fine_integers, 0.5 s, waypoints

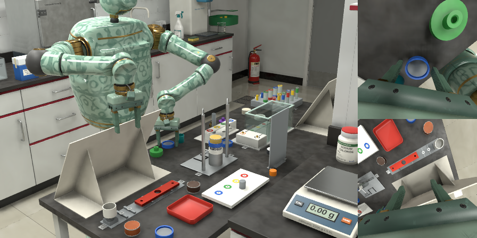R 502 -342 278, 0 0 -100, -25 -97 0, 67. L 290 73 15, 1 0 -100, -87 -50 -1, 74. Base. Camera 1520 -1208 794, -63 69 -35, 75 66 -3
50161,-34244,27750,-31131,3997,-54,6672,28976,7254,1498,-27139,15711,-85,7352,0,0,0

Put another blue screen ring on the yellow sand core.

50166,-34239,27748,-31132,3998,-53,6672,28937,7334,1483,-27183,15738,-72,4252,0,-10,-1
